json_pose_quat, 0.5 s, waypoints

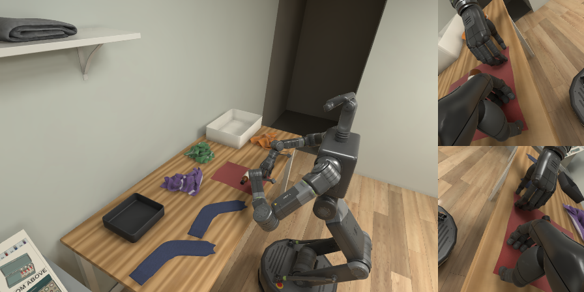R 359 -125 15, 0 0 -100, 18 98 0, 42, tips 15 18 124, 22 76 125, 4 75 125, -12 76 121, -28 78 110. L 360 56 17, 0 0 -100, -17 99 0, 42, tips 15 -19 124, 21 -75 125, 4 -76 125, -12 -76 122, -27 -78 109. Base. Camera 20 1278 1052, 39 -77 -50, -88 -48 5
{"right": {"position": [0.359, -0.125, 0.015], "rotation": [0.001, -0.093, -0.996, 0.000], "gripper": 0.042, "thumb": [0.015, 0.018, 0.124], "index": [0.022, 0.076, 0.125], "middle": [0.004, 0.075, 0.125], "ring": [-0.012, 0.076, 0.121], "little": [-0.028, 0.078, 0.110]}, "left": {"position": [0.360, 0.056, 0.017], "rotation": [0.000, 0.084, -0.996, -0.001], "gripper": 0.042, "thumb": [0.015, -0.019, 0.124], "index": [0.021, -0.075, 0.125], "middle": [0.004, -0.076, 0.125], "ring": [-0.012, -0.076, 0.122], "little": [-0.027, -0.078, 0.109]}, "base": [0.000, 0.000, 0.000]}

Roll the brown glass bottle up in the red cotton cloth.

{"right": {"position": [0.360, -0.126, 0.011], "index": [0.021, 0.076, 0.126]}, "left": {"position": [0.362, 0.058, 0.012], "gripper": 0.041, "thumb": [0.015, -0.018, 0.124], "middle": [0.004, -0.075, 0.125]}}
